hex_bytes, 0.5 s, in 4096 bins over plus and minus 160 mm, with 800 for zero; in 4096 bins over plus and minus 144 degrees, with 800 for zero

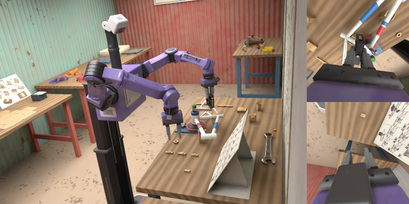R 17 652 1231, 0 100 0, 100 0 5, 39. L 284 682 1783, 0 100 0, -96 0 -28, 21. Base. Camera 933, -5 35 93, 99 13 0

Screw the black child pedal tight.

80080080080080080094F8008008008008007FD4BD800800800
